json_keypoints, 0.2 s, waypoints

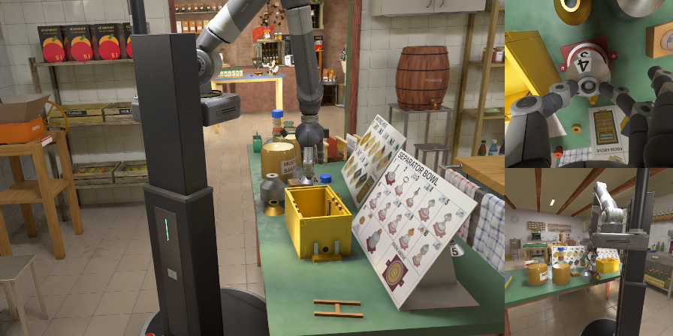R 250 -311 152, 3 1 -100, 91 42 3, 30, tips 0 -28 175, 30 95 176, 0 25 178, -30 105 172. Base. Camera -925 -1012 629, 73 60 -32, 62 -78 -4
{"arm": {"points": [246.3, -311.4, 271.9, 226.7, -321.4, 151.3, 272.3, -300.1, 152.7], "thumb": [0.0, -28.3, 175.5], "index": [30.3, 95.1, 176.1], "middle": [0.0, 25.4, 177.8], "ring": [-30.3, 104.7, 172.3]}, "base": [0.0, 0.0, 0.000]}

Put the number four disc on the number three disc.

{"arm": {"points": [251.1, -310.0, 250.9, 234.3, -318.4, 131.0, 267.0, -303.2, 130.8], "thumb": [0.0, -21.6, 173.6], "index": [30.3, 94.8, 176.3], "middle": [0.0, 15.6, 174.7], "ring": [-30.3, 104.6, 172.4]}, "base": [0.6, 0.0, 0.001]}
